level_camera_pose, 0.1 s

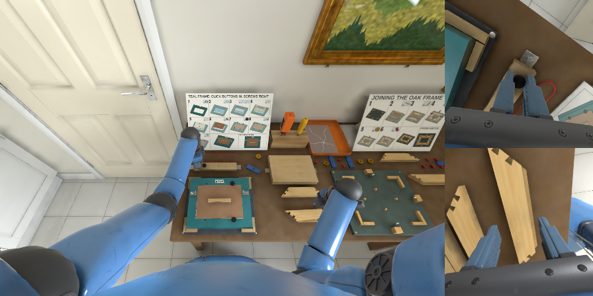R 400 800 242, 0 100 0, 3 0 -100, 60. L -127 830 485, 0 100 0, -35 0 94, 18. Base. Head 0 55. Camera 856, 0 82 57, 100 0 0
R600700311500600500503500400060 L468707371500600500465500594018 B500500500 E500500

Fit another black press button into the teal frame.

L468702371500600500465500594000 E499500
